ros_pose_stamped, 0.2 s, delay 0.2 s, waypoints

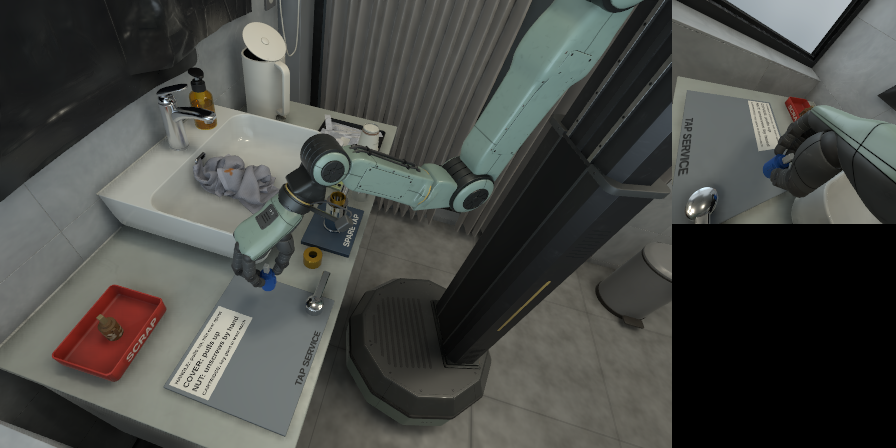R 553 202 111, 0 0 -100, 87 50 0, 20, tips 20 35 148, 31 74 150, 8 75 150, -14 50 71. Base. Camera 469 582 684, -7 -67 -74, -100 0 10
pose: {position: {x: 0.5535, y: 0.2017, z: 0.1110}, orientation: {x: 0.499, y: 0.866, z: 0.001, w: 0.002}}
gripper: {position: 0.0205}
thumb: {thumb_x: 0.0197, thumb_y: 0.0349, thumb_z: 0.1482}
index: {index_x: 0.0309, index_y: 0.0744, index_z: 0.1499}
middle: {middle_x: 0.0079, middle_y: 0.0745, middle_z: 0.1499}
ring: {ring_x: -0.0135, ring_y: 0.0497, ring_z: 0.0708}
base: {forward: 0.0000, left: 0.0000, turn_left: 0.000}

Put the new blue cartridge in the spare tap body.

pose: {position: {x: 0.5540, y: 0.2013, z: 0.1882}, orientation: {x: 0.501, y: 0.865, z: 0.003, w: 0.002}}
gripper: {position: 0.0059}
thumb: {thumb_x: 0.0225, thumb_y: 0.0586, thumb_z: 0.1408}
index: {index_x: 0.0287, index_y: 0.0619, index_z: 0.1459}
middle: {middle_x: 0.0076, middle_y: 0.0631, middle_z: 0.1454}
ring: {ring_x: -0.0135, ring_y: 0.0507, ring_z: 0.0678}
base: {forward: 0.0002, left: 0.0000, turn_left: 0.000}
